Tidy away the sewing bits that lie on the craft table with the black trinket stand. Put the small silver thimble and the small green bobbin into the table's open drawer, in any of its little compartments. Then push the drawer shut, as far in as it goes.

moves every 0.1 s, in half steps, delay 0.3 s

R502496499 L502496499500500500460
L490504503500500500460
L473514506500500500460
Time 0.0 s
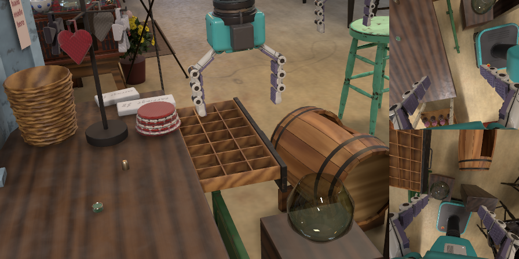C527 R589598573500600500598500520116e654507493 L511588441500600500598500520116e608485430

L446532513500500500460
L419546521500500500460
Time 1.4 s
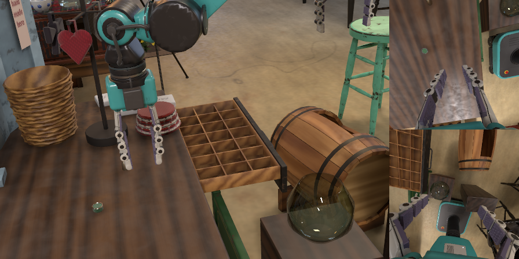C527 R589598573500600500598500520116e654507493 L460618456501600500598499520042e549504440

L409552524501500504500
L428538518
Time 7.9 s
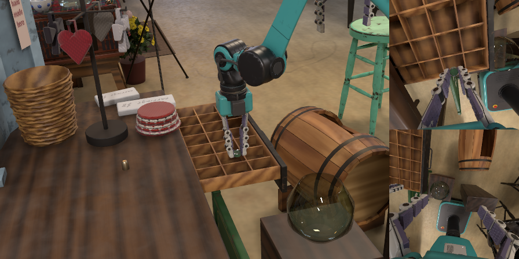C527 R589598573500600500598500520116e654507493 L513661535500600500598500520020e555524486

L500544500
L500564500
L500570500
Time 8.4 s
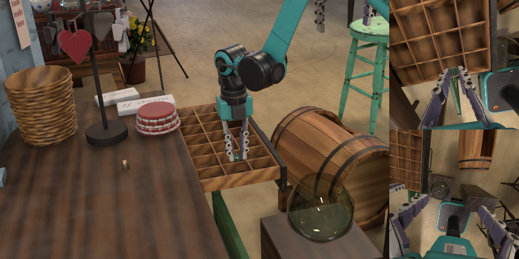C527 R589598573500600500598500520116e654507493 L513667535500600500598500520020e553529488

L501536498
hold
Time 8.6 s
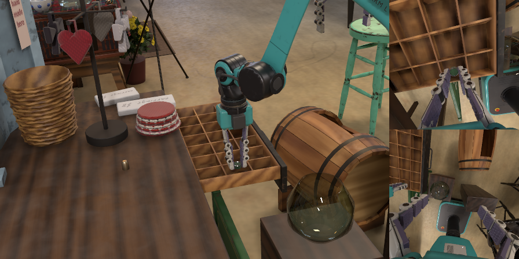C527 R589598573500600500598500520116e654507493 L513673535500600500598500520020e552534490

L502502499
hold
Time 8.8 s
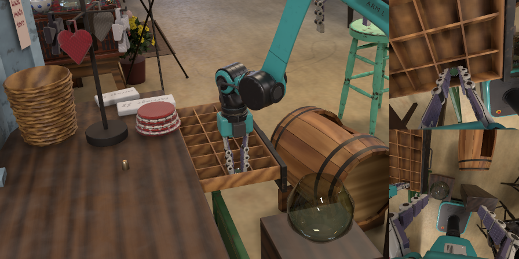C527 R589598573500600500598500520116e654507493 L513677535500600500598500520020e550537491

hold
L502496499500500500510
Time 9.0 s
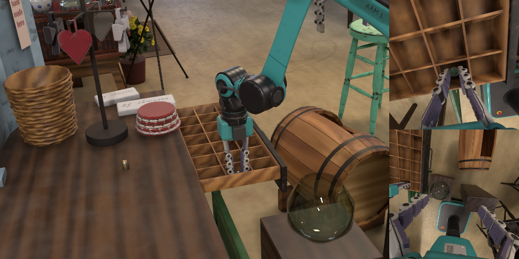C527 R589598573500600500598500520116e654507493 L513678535500600500598500520020e550538491

L502496499500500500507
hold
hold
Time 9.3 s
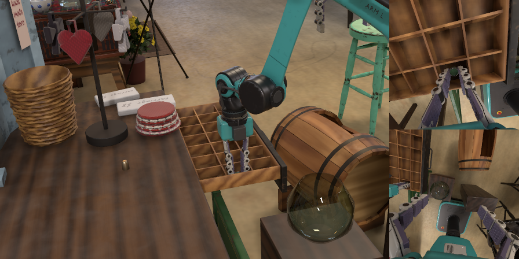C527 R589598573500600500598500520116e654507493 L513678535500600500598500520021e550538491

L502482499
L502460499
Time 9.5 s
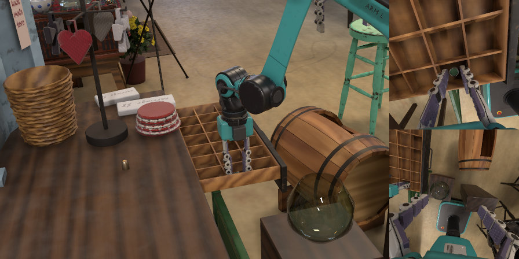C527 R589598573500600500598500520116e654507493 L513678535501600500598499520029e550538491

L499430498
L499402498
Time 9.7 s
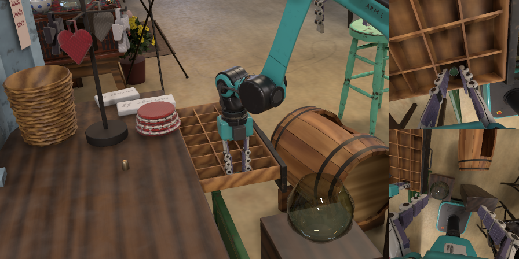C527 R589598573500600500598500520116e654507493 L513678535501600500598499520027e550538491

L492380494
L482366488501500502500
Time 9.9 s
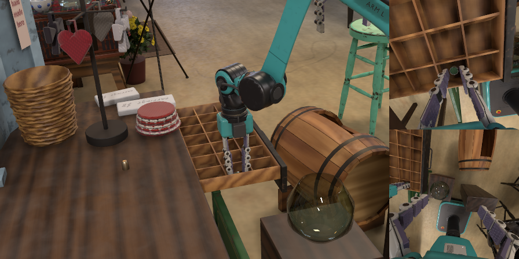C527 R589598573501600500598500520116e654507493 L513673535501600500598499520027e552534490

L465364481
L448368471
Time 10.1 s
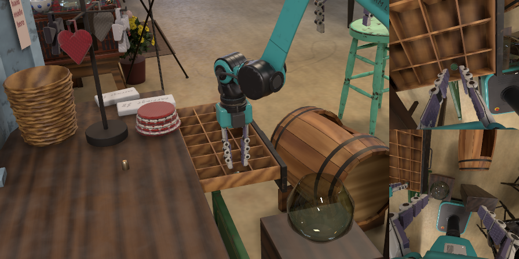C527 R589598573500600500598500520116e654507493 L513664535501600500598499520027e554527487

L426382461
L407402452
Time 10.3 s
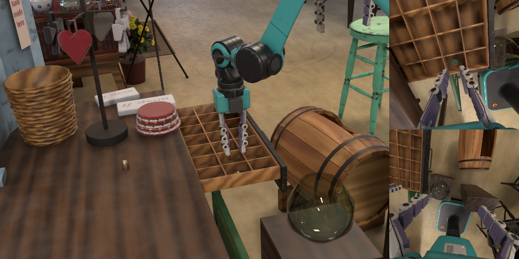C527 R589598573500600500598500520116e654507493 L510653534500600500598500520027e557519482

L390424442
L378444437
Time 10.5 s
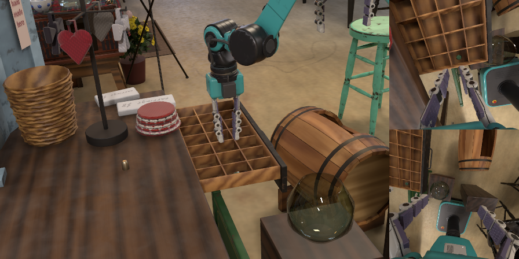C527 R589598573500600500598500520116e654507493 L505643531500600500598500520027e558514477

L371462435
L369478433
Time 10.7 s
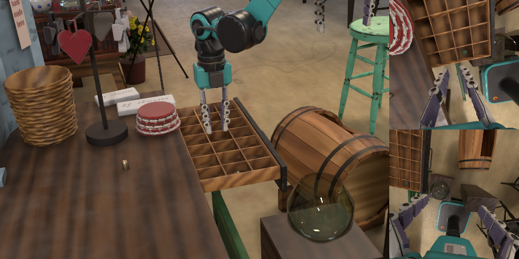C527 R589598573500600500598500520116e654507493 L496636527500600500598500520027e556512472

L368490432
L368496432
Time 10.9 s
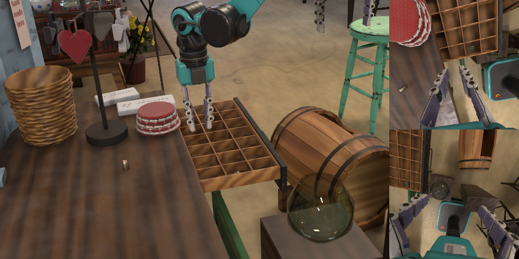C527 R589598573500600500598500520116e654507493 L486633522501600500598499520027e553512469

L373498432
L377498435
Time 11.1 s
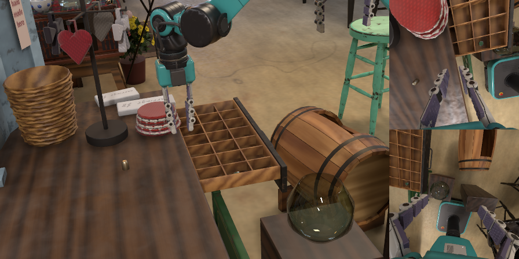C527 R589598573500600500598500520116e654507493 L475632517501600500598499520027e548515467

L392498443
L415498456
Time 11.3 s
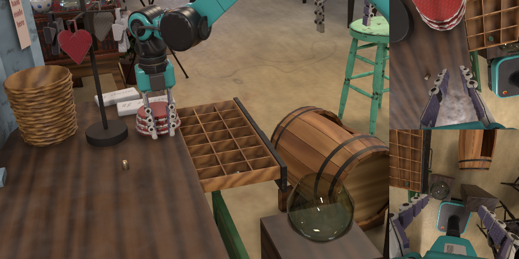C527 R589598573500600500598500520116e654507493 L464632512501600500598499520027e543520465

L444498470
L470498484
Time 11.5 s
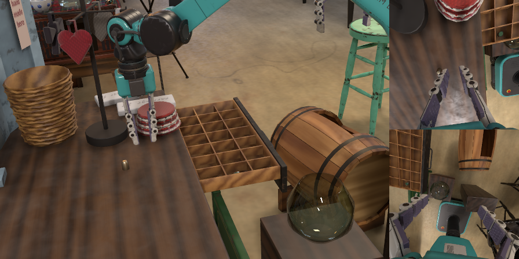C527 R589598573500600500598500520116e654507493 L454632507501600500598499520027e538524463

hold
hold
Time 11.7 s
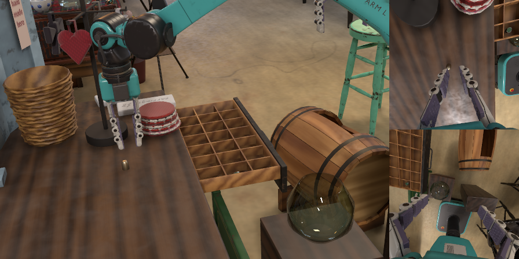C527 R589598573500600500598500520116e654507493 L448632504501600500598499520027e535527462

hold
hold
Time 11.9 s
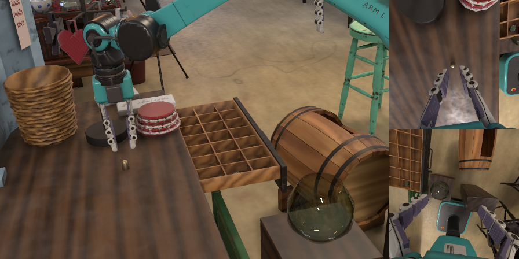C527 R589598573500600500598500520116e654507493 L446633504500600500598500520027e534528462

L501512498500500500513
L499530498
L499548498
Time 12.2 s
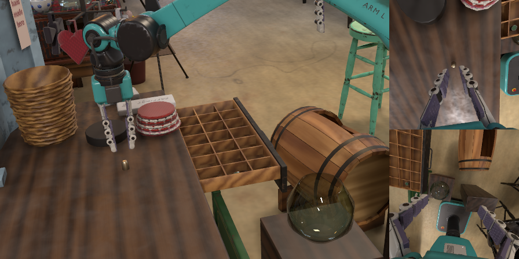C527 R589598573500600500598500520116e654507493 L446633503500600500598500520027e534528462

L499558498
L499552498499500502500
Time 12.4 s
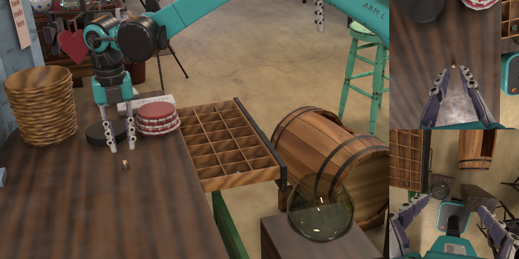C527 R589598573500600500598500520116e654507493 L446635503500600500598500520039e534530462

L501542498
L502524499
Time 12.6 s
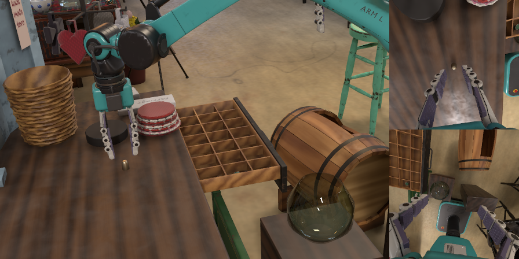C527 R589598573500600500598500520116e654507493 L446638503500600500598500520040e533531463

L502510499500500500500
hold
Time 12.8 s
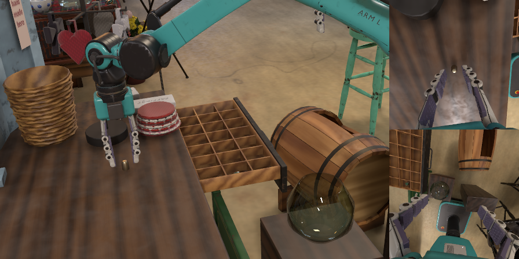C527 R589598573500600500598500520116e654507493 L446644503499600500598501520040e531534463

hold
hold
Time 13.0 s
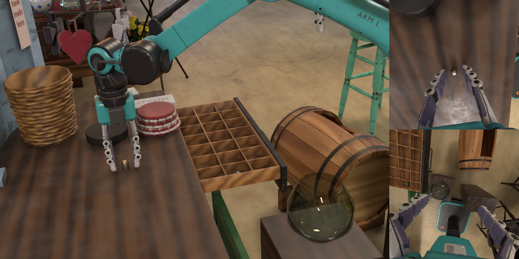C527 R589598573500600500598500520116e654507493 L446646503499600500598501520041e531535464

L501496498500500500460
hold
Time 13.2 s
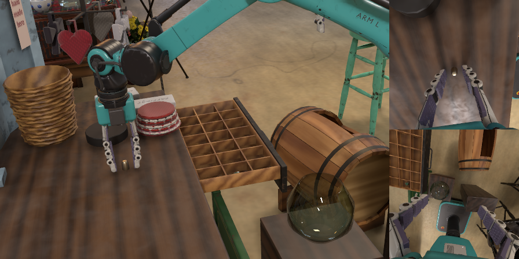C527 R589598573500600500598500520116e654507493 L446646503500600500598501520041e531536464

hold
hold
hold
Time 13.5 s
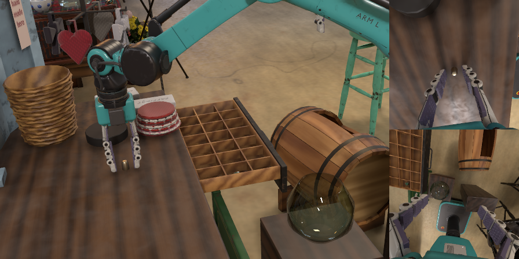C527 R589598573500600500598500520116e654507493 L446646503500600500598501520037e531536464

hold
L502482499
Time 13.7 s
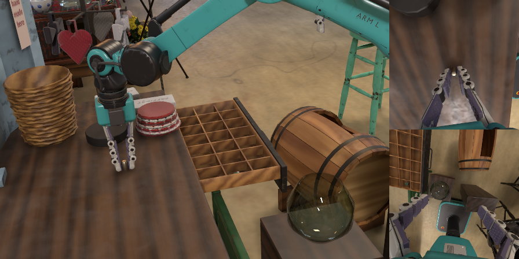C527 R589598573500600500598500520116e654507493 L446646503500600500598500520016e531536464

L504460501
L519440509
L545430525
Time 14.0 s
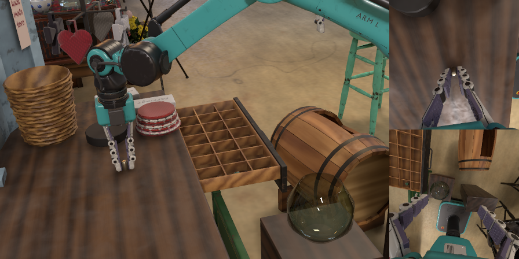C527 R589598573500600500598500520116e654507493 L446646503500600499598500520016e531536464

L573440544
L597460564
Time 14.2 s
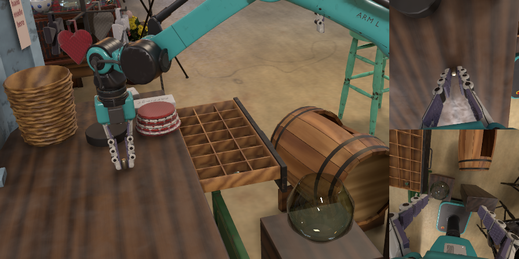C527 R589598573501600500598500520116e654507493 L446643503500600499598500520016e532533463

L609480577
L616492585
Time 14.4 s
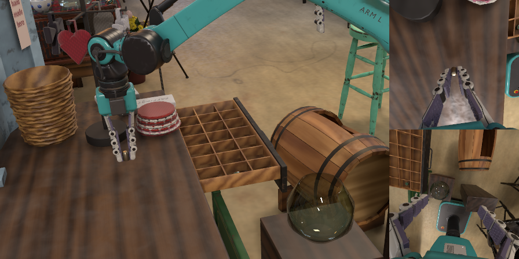C527 R589598573501600500598500520116e654507493 L449637505499600500598501520016e536527464

L617494589
L617496589
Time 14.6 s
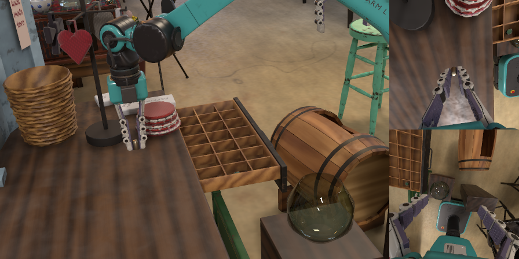C527 R589598573501600500598500520116e654507493 L458634511499600500598501520016e541522466

L617496589
L617500589
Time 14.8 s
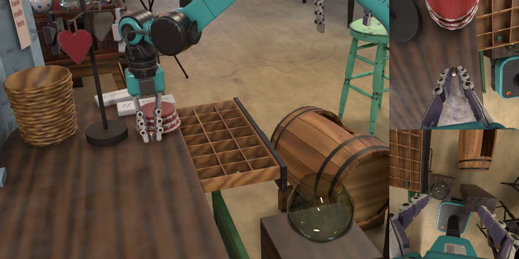C527 R589598573501600500598500520116e654507493 L467634518499600499598501520016e545520469

L615508588
L615520588
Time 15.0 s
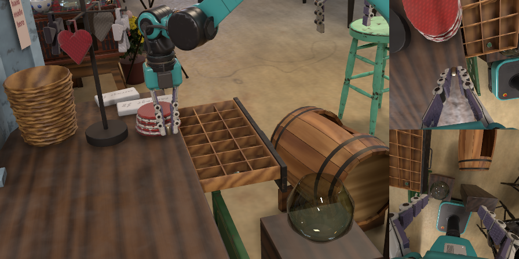C527 R589598573501600500598500520116e654507493 L474634523499600499598501520016e548518471

L607540582
L599564576
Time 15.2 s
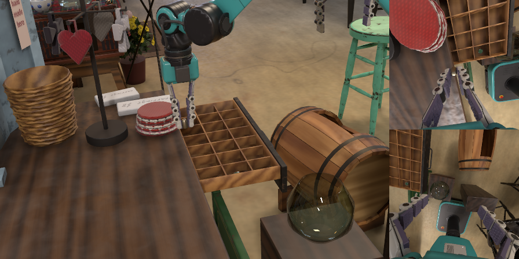C527 R589598573501600500598500520116e654507493 L486634533499600499598501520016e554516476

L580586560501500498500
L558602544
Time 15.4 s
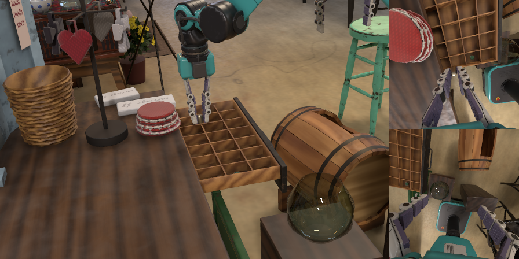C527 R589598573501600500598500520116e654507493 L496637540499600499598501520016e557517480

L536600525
L518584513502500499500
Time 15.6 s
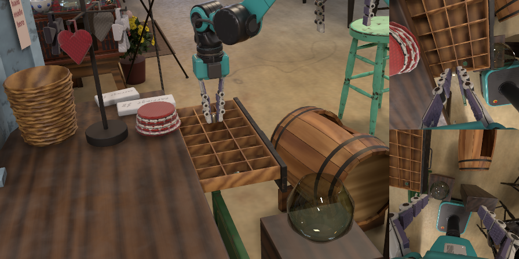C527 R589598573500600500598500520116e654507493 L504642546499600499598501520016e558520484

L507558504
hold
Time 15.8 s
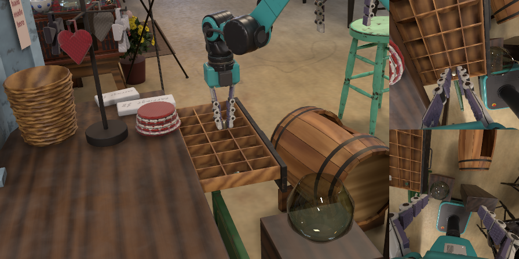C527 R589598573500600500598500520116e654507493 L508651549500600499598500520016e557526489

hold
hold
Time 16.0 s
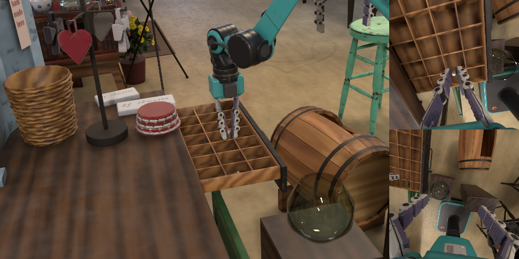C527 R589598573500600500598500520116e654507493 L510659550500600500598500520016e556530491

L502496499
hold
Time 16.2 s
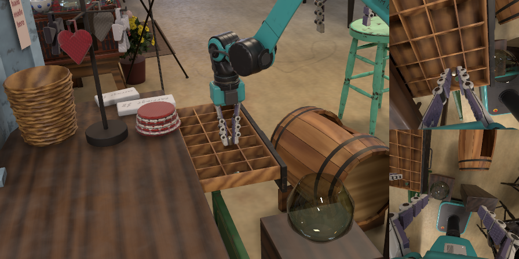C527 R589598573500600500598500520116e654507493 L510661550500600500598500520016e556531491

L502500499
L502520499
L502542499
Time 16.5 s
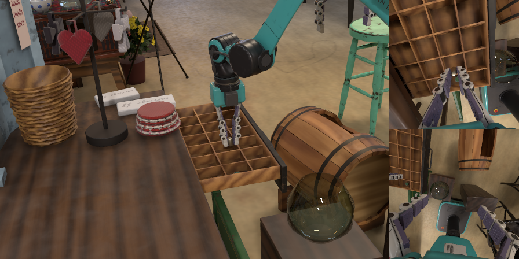C527 R589598573500600500598500520116e654507493 L510661550500600500598500520016e556531491

L502560499
L502568499
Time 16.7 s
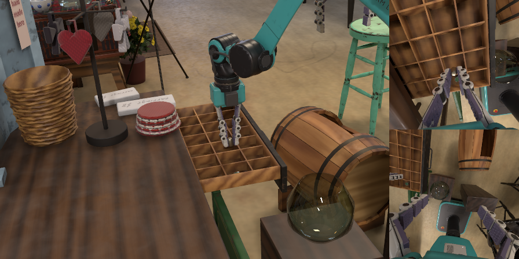C527 R589598573500600500598500520116e654507493 L510662550500600500598500520016e555532492

L502564499
L502554499
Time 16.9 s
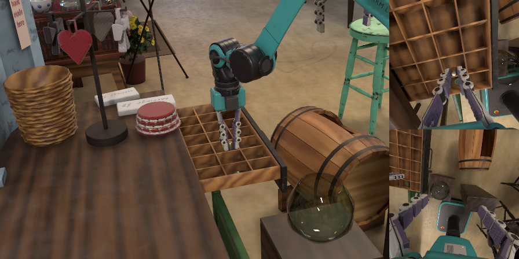C527 R589598573500600500598500520116e654507493 L510667550500600500598500520016e554536493

L502534499
hold
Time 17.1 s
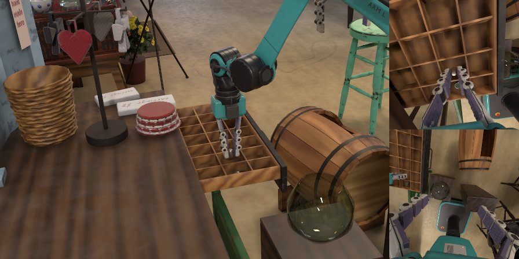C527 R589598573500600500598500520116e654507493 L510673550500600500598500520016e553540495

hold
hold
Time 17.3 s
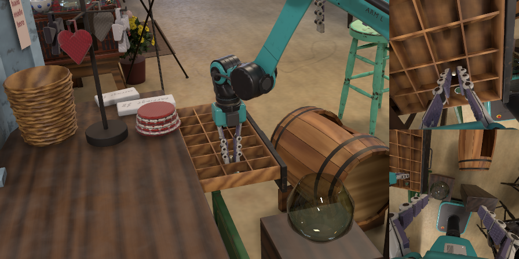C527 R589598573500600500598500520116e654507493 L510677551500600500598500520016e552543496

hold
L501496498500500500510
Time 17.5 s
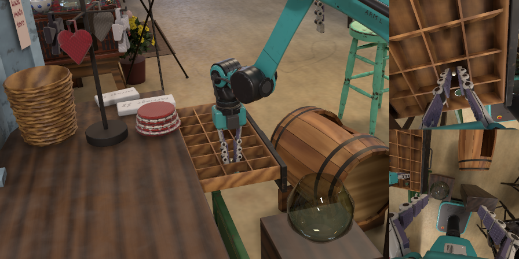C527 R589598573500600500598500520116e654507493 L510678551500600500598500520016e552544496

hold
hold
hold
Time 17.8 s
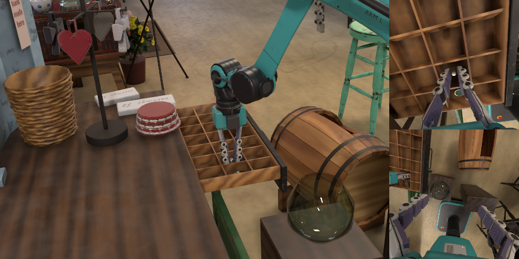C527 R589598573500600500598500520116e654507493 L510678551500600500598500520016e552544496

L500484500
L500464500
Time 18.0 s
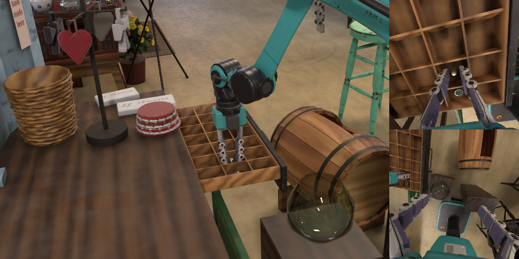C527 R589598573500600500598500520116e654507493 L510678550500600500598500520026e552544496

L507438502
L521416507
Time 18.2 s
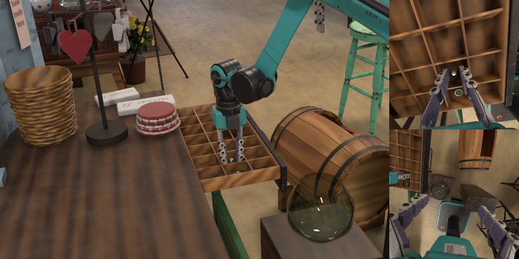C527 R589598573500600500598500520116e654507493 L510678550500600500598500520026e552544496

L547416518
L580436531
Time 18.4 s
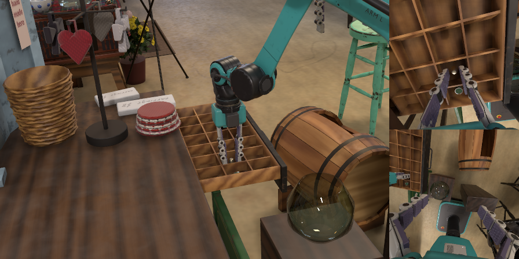C527 R589598573501600500598500520116e654507493 L510674551500600500598500520026e553541495

L606460543500502500500
L620480549
